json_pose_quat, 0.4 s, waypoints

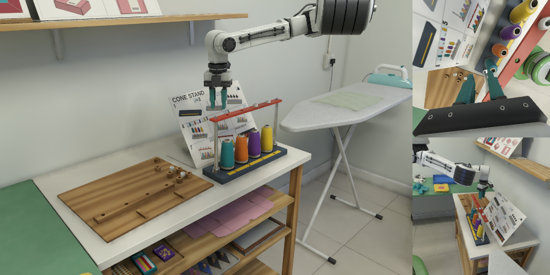R 740 -174 1057, -1 0 -100, -96 -28 1, 30. Base. Camera 218 853 1396, 45 -81 -38, -88 -48 -2
{"arm": {"position": [0.740, -0.174, 1.057], "rotation": [0.004, 0.800, -0.600, -0.001], "gripper": 0.030}, "base": [0.000, 0.000, 0.000]}

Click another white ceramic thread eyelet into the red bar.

{"arm": {"position": [0.799, -0.106, 1.015], "rotation": [0.000, 0.911, -0.412, 0.001]}}
